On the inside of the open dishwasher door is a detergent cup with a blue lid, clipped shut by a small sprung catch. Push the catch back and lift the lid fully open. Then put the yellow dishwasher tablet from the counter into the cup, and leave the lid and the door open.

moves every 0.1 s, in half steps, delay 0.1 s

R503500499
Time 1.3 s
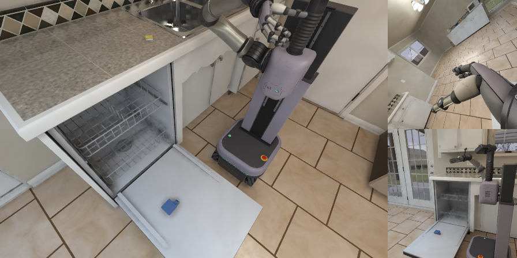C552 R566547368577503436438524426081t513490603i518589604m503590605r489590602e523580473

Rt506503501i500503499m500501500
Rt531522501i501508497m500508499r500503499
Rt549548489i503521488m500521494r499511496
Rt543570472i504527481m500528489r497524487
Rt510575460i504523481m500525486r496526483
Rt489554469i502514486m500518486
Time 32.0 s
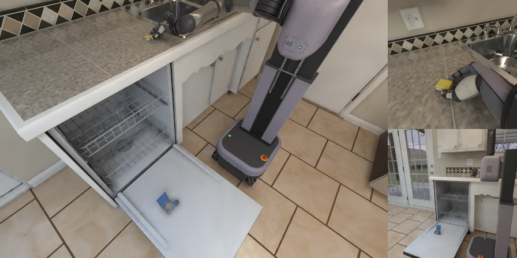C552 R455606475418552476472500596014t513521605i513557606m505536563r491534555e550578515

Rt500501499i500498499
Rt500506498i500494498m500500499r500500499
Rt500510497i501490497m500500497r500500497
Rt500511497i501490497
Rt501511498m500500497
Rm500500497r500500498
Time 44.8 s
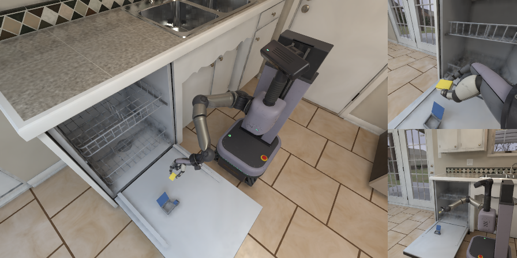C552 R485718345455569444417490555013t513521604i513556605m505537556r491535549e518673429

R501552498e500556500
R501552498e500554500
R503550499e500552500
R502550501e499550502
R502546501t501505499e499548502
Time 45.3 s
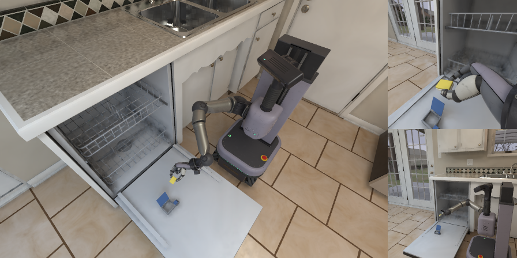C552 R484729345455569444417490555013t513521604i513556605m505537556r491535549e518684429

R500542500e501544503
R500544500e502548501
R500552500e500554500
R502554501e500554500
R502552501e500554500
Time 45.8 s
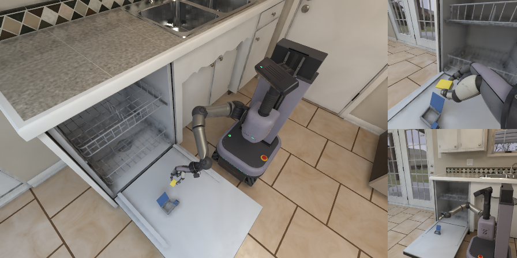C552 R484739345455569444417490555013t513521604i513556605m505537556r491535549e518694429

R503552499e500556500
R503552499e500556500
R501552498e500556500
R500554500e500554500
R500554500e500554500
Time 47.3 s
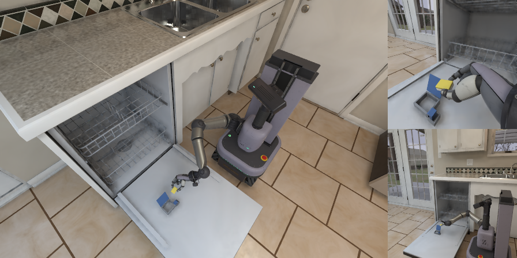C552 R484767345455569444417490555013t513521604i513556605m505537556r491535549e518723429

hold
R493512484505500499500
R485526467513500498500
R473542448521500496500
R467554438525500494500
R468562441525500494500t500506499i501495499
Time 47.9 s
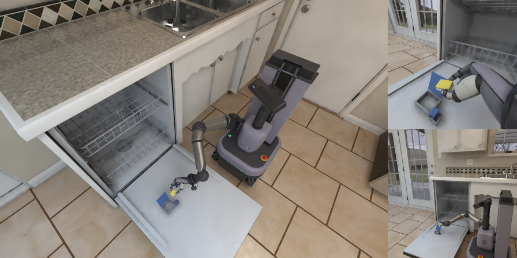C552 R482770341456573448417488554013t513521604i513556605m505537556r491535549e520725424

R473564448521500496500t500507499i501494499
R480556464515500498500t500508498i501493498m500500499r500500499
R486544477510500499500t500509498i501491498m500500498
R493528489505500499500i501490498r500501498
Rt501506499i501494499m500501498
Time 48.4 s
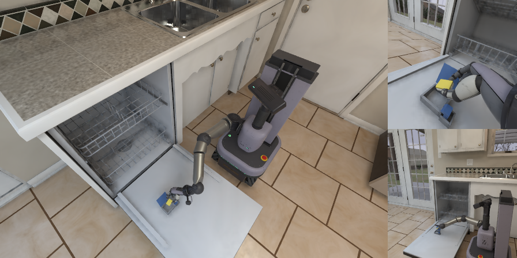C552 R477783332458581459416483552012t512522604i513556605m505537555r491535549e528734410

R499506497t501504499i501495499m500501500r501500500
Rm500500501r500499501
Rm500499502r500499502
Rt500505499i500496499
hold
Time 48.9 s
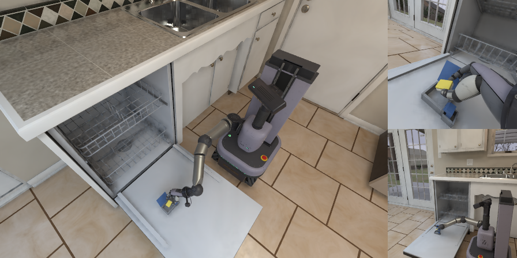C552 R476785331459582460416483552013t513521604i513556605m505537555r491535549e529736408

hold
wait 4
R490508497499502502500
R484520492499504502500
R484530492
R488532493497502501500
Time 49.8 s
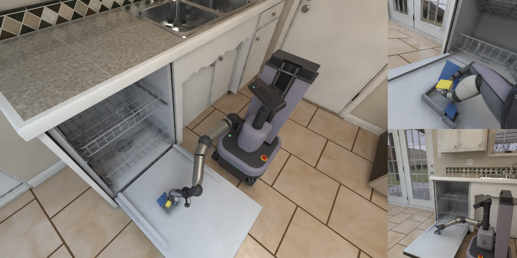C552 R475786331458581460417483553013t512521604i513556605m505537555r491535549e530737407

R493528496
R497528498
R500526500
R500524500
R500516500
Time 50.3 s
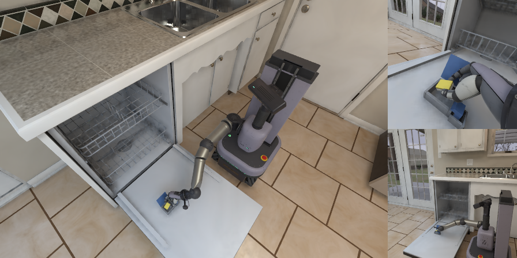C552 R473793330457581459417483554013t512521604i513556605m505537555r491535549e532742405

hold
hold
hold
R502498501
hold
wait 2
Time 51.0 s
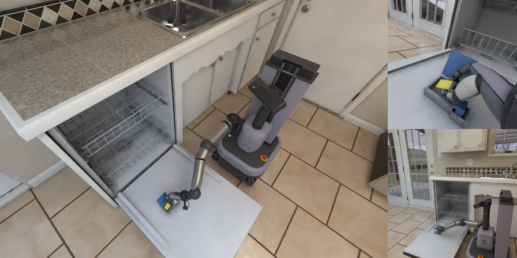C552 R473795330457581459417483554013t512521604i513556605m505537555r491535549e533744404

Rt500502500i500498500
Rt500499500i500499500
Rt500498500i500501500
Rt500497500i500503500
hold
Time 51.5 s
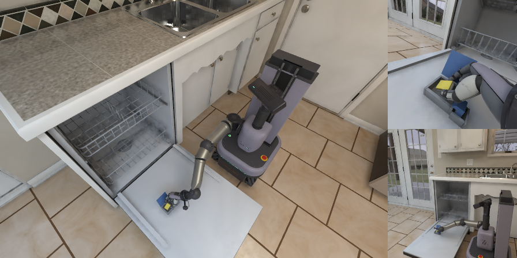C552 R473795330457581459417483554016t512519604i513558606m505537555r491535549e533744404

Rt500499500m500500501r500500501
Rm500500504r500499503
Rm500500505r500499504
R500488500m500500505r500499504
R501468498
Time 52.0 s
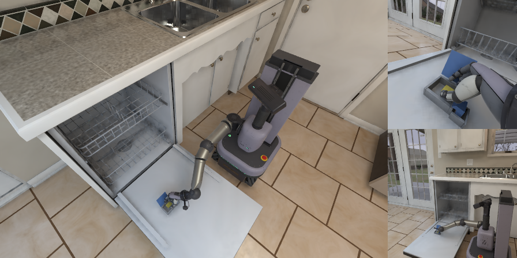C552 R473795330457581459417483554017t512518604i513560606m505536559r491534553e533744404

R504446500m500500502r500500502
R511428504
R526422516496496502500t500492500i500508500m500500501
R549424532490490505500t501484500i500516500
R567432548483484509500t501477500i500523499e442428589
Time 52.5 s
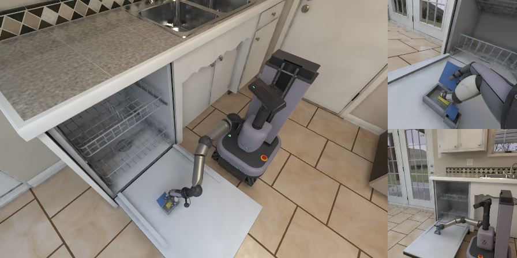C552 R476784331457580458417483553023t512515605i513564606m505536562r491534555e530737407

R578442556480480509500t500478499i500522498e445440595
R577452554479480508500e455456590
R565462547481484507500
R548472533487488506500
R528484519
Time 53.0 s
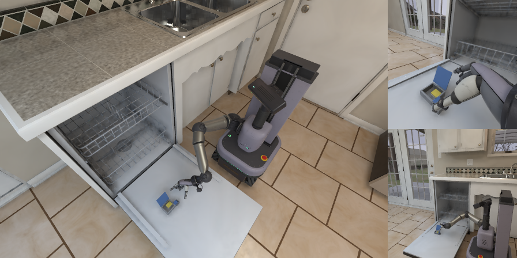C552 R490773340459571443412484545060t512490603i513589604m505536562r491534555e520725425

R512492507497496501500
hold
hold
hold
hold
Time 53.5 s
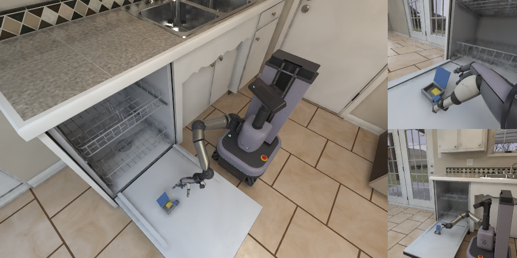C552 R492772342460569440411485543060t512490603i513589604m505536562r491534555e519723428

hold
hold
hold
hold
hold
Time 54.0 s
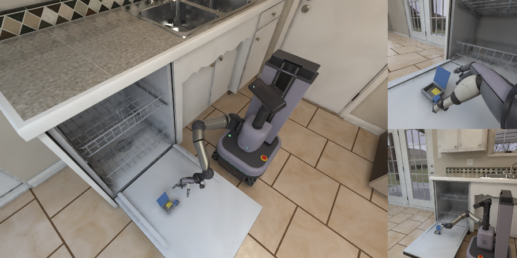C552 R492772342460569440411485543060t512490603i513589604m505536562r491534555e519723428

done
